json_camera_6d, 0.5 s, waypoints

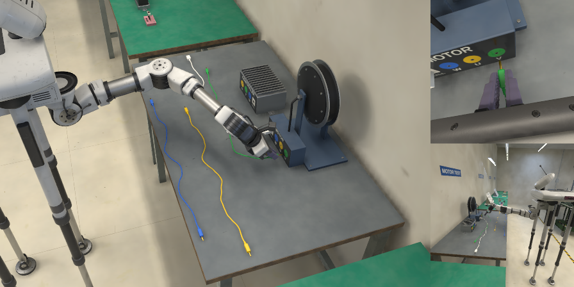R 209 39 1657, 63 44 64, 27 66 -71, 11. Base. Camera 1222, -1 -73 -69
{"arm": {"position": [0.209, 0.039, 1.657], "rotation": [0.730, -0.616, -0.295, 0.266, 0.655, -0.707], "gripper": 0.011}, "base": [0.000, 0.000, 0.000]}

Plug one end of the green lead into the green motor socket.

{"arm": {"position": [0.212, 0.038, 1.659], "rotation": [0.719, -0.638, -0.275, 0.309, 0.648, -0.696], "gripper": 0.000}, "base": [0.000, 0.000, 0.000]}
